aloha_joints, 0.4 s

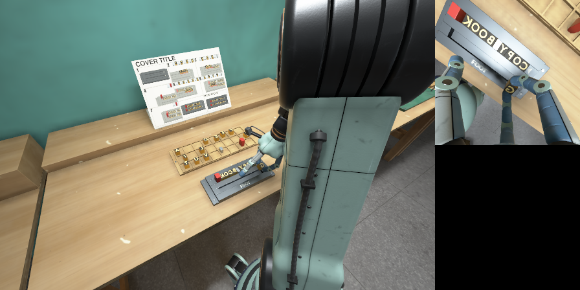R joints 67 3 129 31 50 18, 174 -284 69, 21 12 -97, -26 -95 -17, 68, tips 0 -87 145, 13 7 146, -21 10 149. Torso joints 204. Base. Camera 28 146 577, 45 -57 -69, -78 -62 0
[1.175, 0.048, 2.248, 0.534, 0.881, 0.314, 0.48, 0.000, -0.087, 0.145, 0.013, 0.007, 0.146, -0.021, 0.010, 0.149, 0.204, 0.000, 0.000, 0.000]

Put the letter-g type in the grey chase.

[1.140, 0.089, 2.245, 0.508, 0.838, 0.399, 0.37, 0.000, -0.088, 0.145, 0.008, 0.007, 0.144, -0.017, 0.010, 0.148, 0.204, 0.000, 0.000, 0.000]
